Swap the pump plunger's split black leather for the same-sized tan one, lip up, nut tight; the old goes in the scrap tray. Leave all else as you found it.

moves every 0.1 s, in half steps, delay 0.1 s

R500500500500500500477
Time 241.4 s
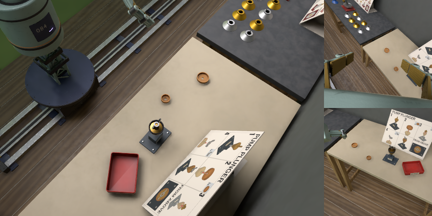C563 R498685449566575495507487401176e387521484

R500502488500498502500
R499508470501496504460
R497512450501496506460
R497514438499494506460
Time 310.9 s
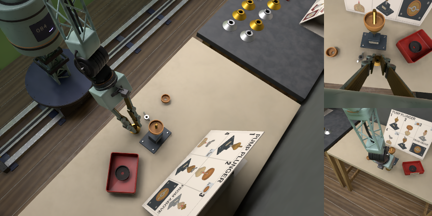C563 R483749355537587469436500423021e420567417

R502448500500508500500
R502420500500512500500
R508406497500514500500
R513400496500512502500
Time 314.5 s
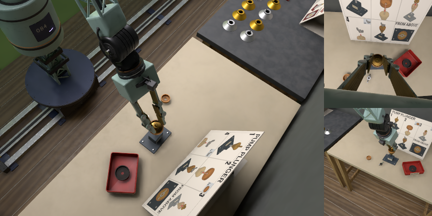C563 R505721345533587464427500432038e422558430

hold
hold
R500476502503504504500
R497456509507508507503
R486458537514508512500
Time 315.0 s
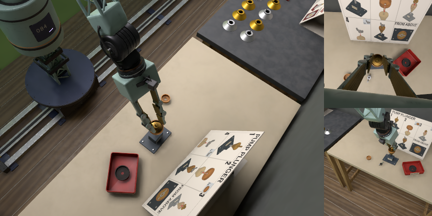C563 R504716346530589465425500434039e420556432

R473484564519508517503
R469520575522508519500
R470548570524506520500
R477576555526506520500
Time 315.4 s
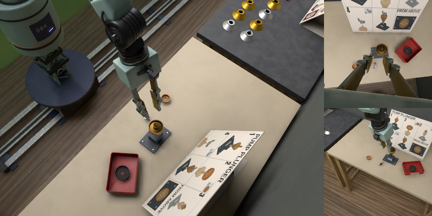C563 R498718361517596478421500438042e422554436

R485588539526508520500
R490590524524510518500
R492584514521510517500
R495568505518508511500
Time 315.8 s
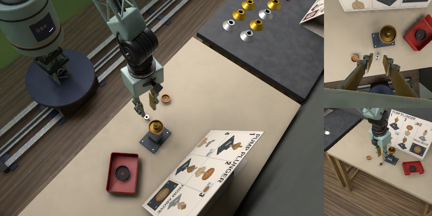C563 R496735367505600492418499443042e429564430

R496554503514506508500
R498532502509504505500
hold
hold
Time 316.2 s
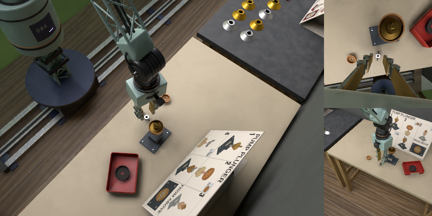C563 R495744367499600501415499447042e436575422

hold
R500522500500500498493
R500542500500500500492
R502546498498502500500
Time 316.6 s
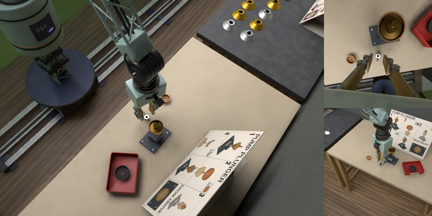C563 R495747367500600501415500447042e436576422

R500532500
R498516500
R500506500
hold
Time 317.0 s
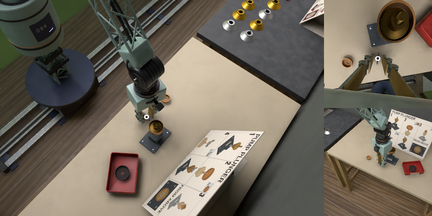C563 R495754367499600500415499448034e439580420

R500498500500500500466
R500500500
hold
hold
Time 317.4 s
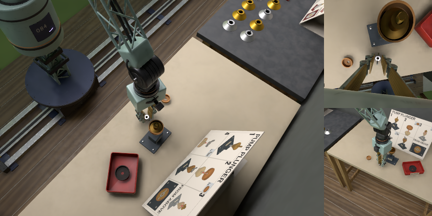C563 R495753367499600500415499448019e439580420

hold
hold
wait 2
R500476500
R502448498
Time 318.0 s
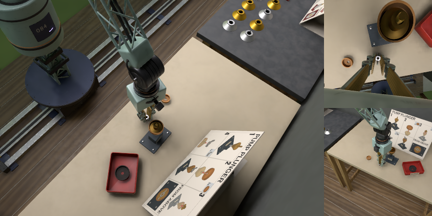C563 R495753367499600500415499448018e438579420

R501424496
R505414491
R509408482
R514406473502502500500
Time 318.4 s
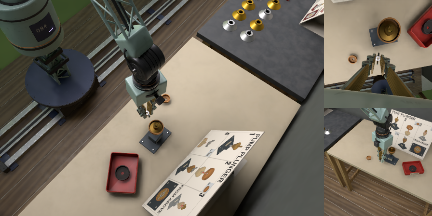C563 R496739366500600499415500448018e434572424

R517414460
R521418449500504502500
R526432441500504502500
R528452438500504500500
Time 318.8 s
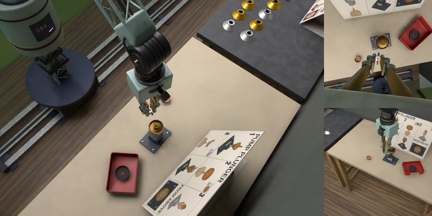C563 R500717357500600500414500449018e429568424

R526476442
R522496453498502498500
R513516471
R504526487
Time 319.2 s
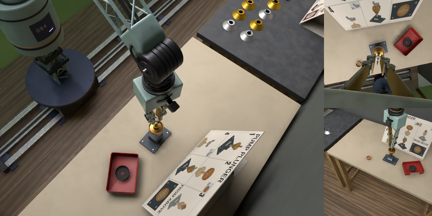C563 R505712347499600501413500451018e431573420

R502520498
hold
R500498500
hold
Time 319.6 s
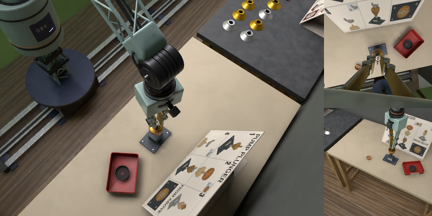C563 R505715345500600500413500451018e432575419

hold
hold
R500502500
R500506500
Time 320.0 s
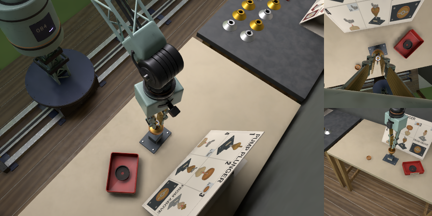C563 R505715345500600500413500451018e432575419

R500510500
R500510500
R500510500
R500510500
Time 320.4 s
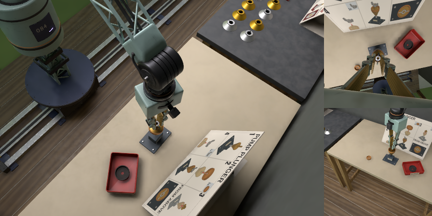C563 R505717345500600500413500451018e432576418

R500512500
R500500500
hold
hold
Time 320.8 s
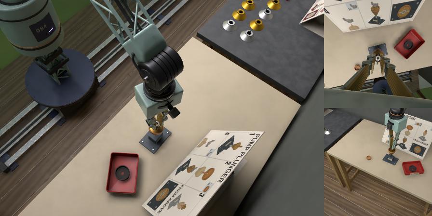C563 R505717345500600500413500451018e432576418

hold
hold
hold
R498502498500516500500
R498502498500536500500
